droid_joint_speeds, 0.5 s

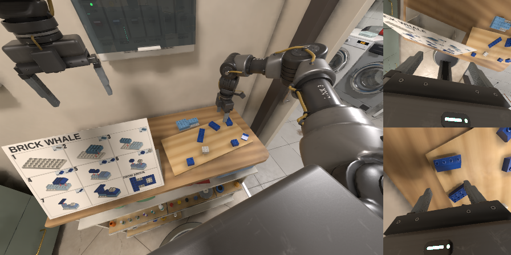R joints 99 44 -116 78 -72 11 43, 577 -424 71, 0 0 -100, -99 16 0, 77. L joints 156 -1 -146 96 -27 61 -173, 497 101 402, 0 0 -100, 0 -100 0, 110. Torso joints 743. Head -24 48. Camera 122 -32 597, 61 -27 -74, -41 -91 0

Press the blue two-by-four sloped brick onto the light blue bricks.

[0.00, 0.15, -0.08, 0.03, 0.09, -0.02, -0.04, 0.30, -0.01, 0.00, 0.00, 0.01, 0.00, -0.01, 0.00, 0.00, 0.003, 0.00, 0.00]
